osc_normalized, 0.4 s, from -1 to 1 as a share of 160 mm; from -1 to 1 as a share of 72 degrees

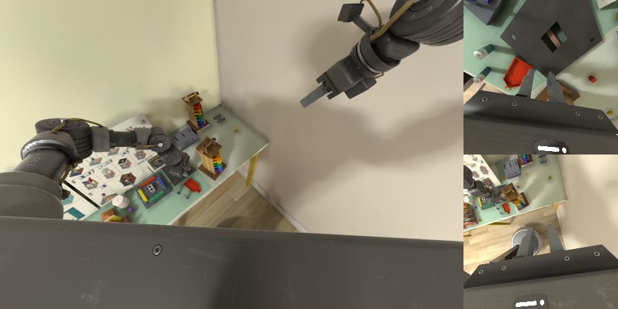R 446 -174 552, 33 29 -90, 66 -75 0, 26. L 465 257 63, 10 -7 -99, 98 -19 11, 27. Base. Camera 119 4 799, 53 3 -85, 5 -100 0

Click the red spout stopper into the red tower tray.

[0.000, 0.000, 0.000, 0.000, 0.000, 0.000, 0.53, 0.380, 0.048, 0.073, -0.130, -0.042, 0.360, 0.51, 0.000, 0.000, 0.000]
